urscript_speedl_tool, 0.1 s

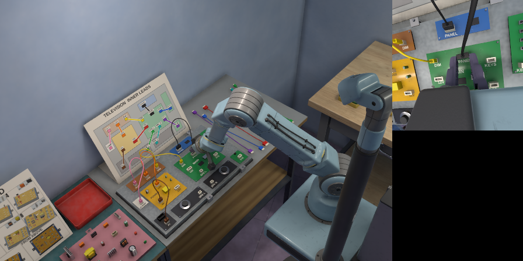R -103 1267 1138, -48 75 45, 70 1 72, 20. Base. Camera 1343, -5 71 70, 100 7 0

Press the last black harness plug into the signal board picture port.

speedl(in_tool([-0.001, 0.000, 0.009, 0.00, 0.00, 0.00]), a=5)
rq_move(254)
set_base([0.000, 0.000, 0.00])
